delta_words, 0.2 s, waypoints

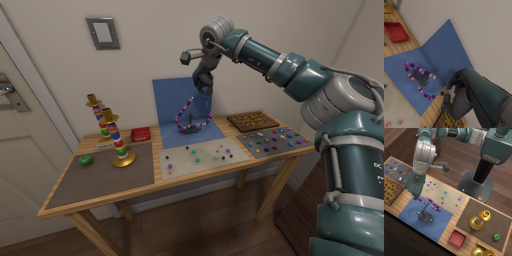R 53 196 542, 27 96 7, -52 8 85, 5, tips 17 32 107, 19 59 108, 7 45 64, -10 42 57, -22 41 52. Base. Head -18 33. Camera 401, 0 55 83, 100 0 0

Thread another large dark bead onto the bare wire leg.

R left 4 up 17 near 2 open 10t500494501i499509500m500499505r500498503l500499502 B500500500
